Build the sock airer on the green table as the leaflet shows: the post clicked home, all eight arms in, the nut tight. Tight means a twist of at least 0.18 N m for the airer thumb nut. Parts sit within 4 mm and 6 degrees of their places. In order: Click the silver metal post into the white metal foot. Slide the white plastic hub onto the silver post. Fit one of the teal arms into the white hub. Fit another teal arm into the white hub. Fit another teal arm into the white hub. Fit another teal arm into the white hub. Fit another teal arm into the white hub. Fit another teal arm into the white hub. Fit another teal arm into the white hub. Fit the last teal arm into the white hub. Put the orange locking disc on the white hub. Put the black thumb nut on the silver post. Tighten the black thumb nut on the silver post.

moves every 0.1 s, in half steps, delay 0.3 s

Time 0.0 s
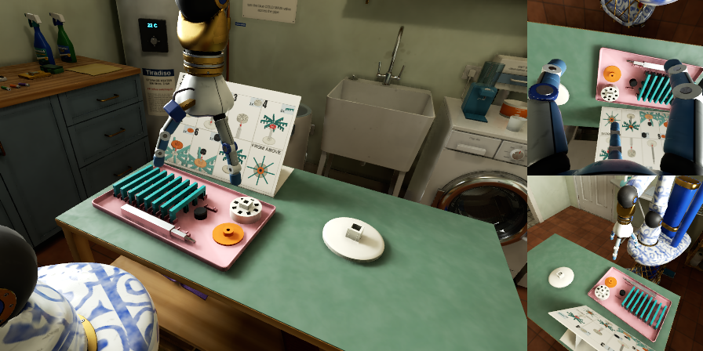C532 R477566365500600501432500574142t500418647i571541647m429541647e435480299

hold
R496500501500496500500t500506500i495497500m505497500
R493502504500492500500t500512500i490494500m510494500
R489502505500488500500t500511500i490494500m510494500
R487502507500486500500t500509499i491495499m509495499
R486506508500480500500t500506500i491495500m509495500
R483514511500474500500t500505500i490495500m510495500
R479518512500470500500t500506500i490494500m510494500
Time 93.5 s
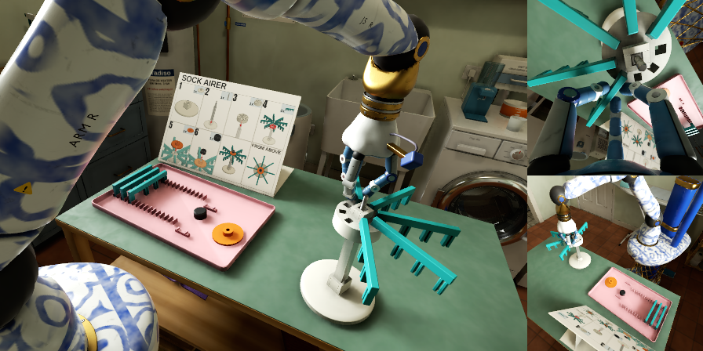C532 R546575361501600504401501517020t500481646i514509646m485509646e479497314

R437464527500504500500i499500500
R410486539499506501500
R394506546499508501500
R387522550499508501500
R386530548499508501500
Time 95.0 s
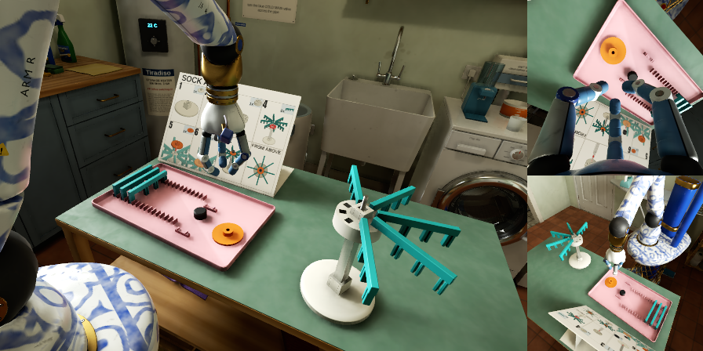C532 R482583388502600501406501533024t500480647i518510646m482510646e453486320

R391542549500508500500
R390542547501508501500
R390542547500508503500
R390542547500506503500
R397540546501506501500
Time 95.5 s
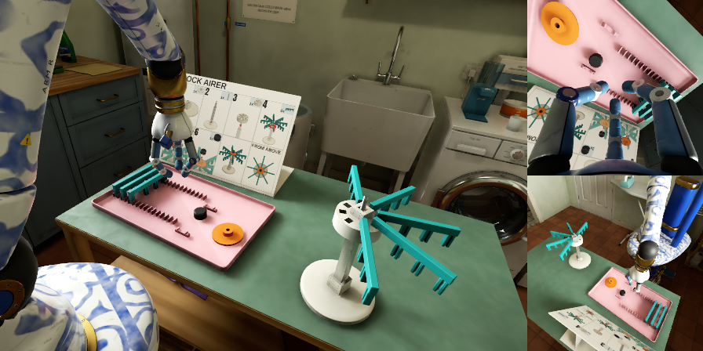C532 R453595400501600501408501540024t500480647i518510646m482510646e447490331

R410538539501506501500
R439536526500504500500
R470536512500502500500
R493522504501502501500
hold
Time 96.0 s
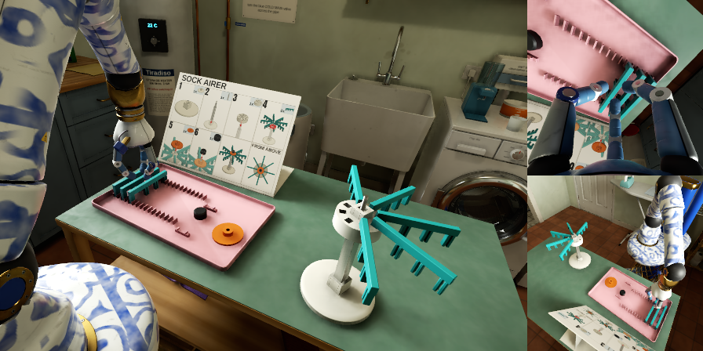C532 R424606413500600500411500546024t500480647i518510646m482510646e440498346

hold
hold
hold
R501514499
R501530499
R501536499
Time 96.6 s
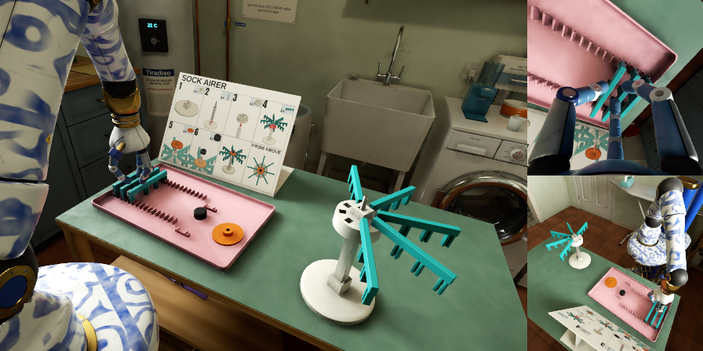C532 R422610414500600500412500547024t500480647i518510646m482510646e438501350

R500530500t500503500i498499500m502499500
R499516501t500505500i496498500m504498500
Rt500505500i496498500m504498500
R497500500t500505500i496498500m504498500
Rt500500499i496497500m504497500
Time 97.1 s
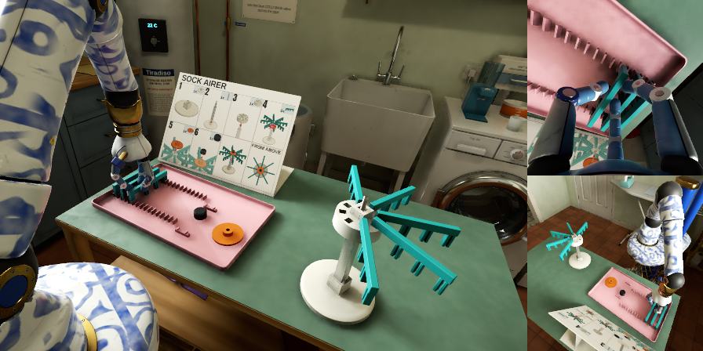C532 R422617414500600500412500547024t500481647i517510647m483510647e438503352

Rt500499500i495497500m500499500
Ri495496499
Ri495496500
Rt500502499i498498499m502499499
Rt500511495i489493493m512493494
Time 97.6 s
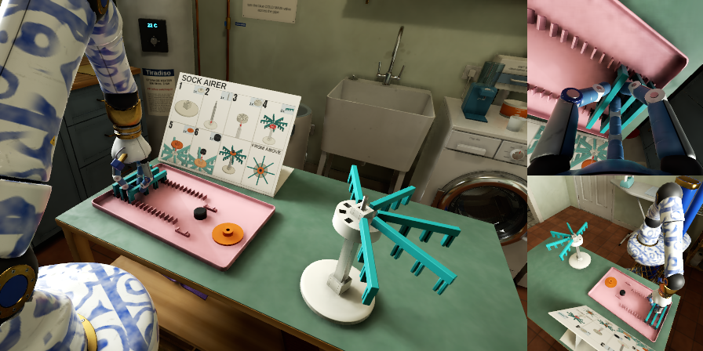C532 R422617414500600500412500547015t500483647i512508647m487508647e438504353

Rt500518490i480488485m521488486
Rt500522487i476485480m524486482
Rt500522488i481485484m518487486
R500496500t500521488
R500480500i482484485m517486487
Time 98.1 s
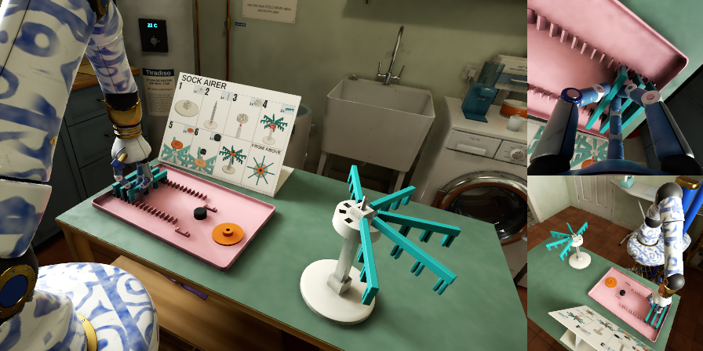C532 R422617414500600500412500547006t500485646i506506645m493506644e438504353

R503460497500502500500
R514440489500514500500
R530430479499528499500i483483485m516485487
R552440464499548499500
R569452453499564499500
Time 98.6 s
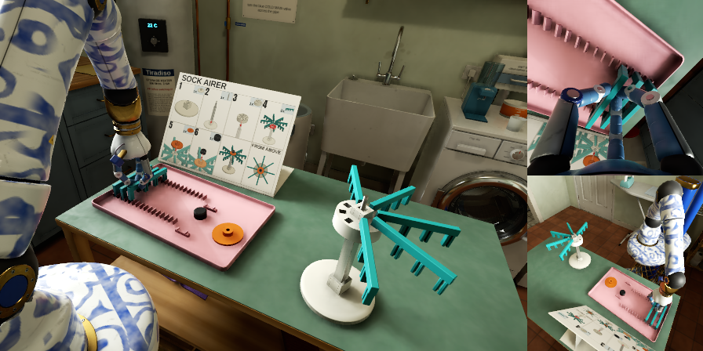C532 R422614414500600500412500547005t500486646i505506645m494506644e438502351

R579460447499574499500
R580460445500574497500
R578462445497574497500i484482485m515484487
R579460444497574497500
R579462447497574497500
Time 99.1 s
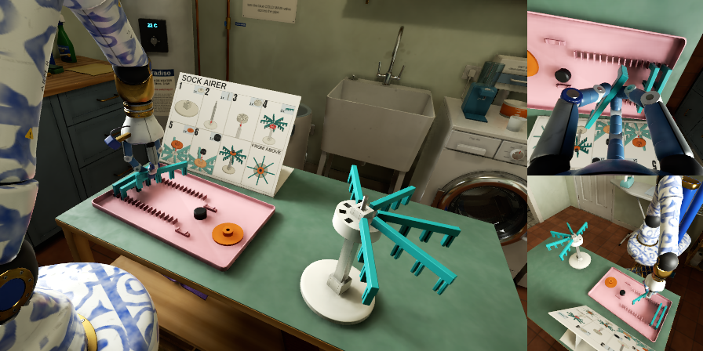C532 R436599404501600500442500581004t500485646i505505645m494505644e440492337

R579462447497574497500
R579462446499574499500m514484488
R580462445499574499500
R580460445496572498500i485482486m513484488
R577462448496572498500
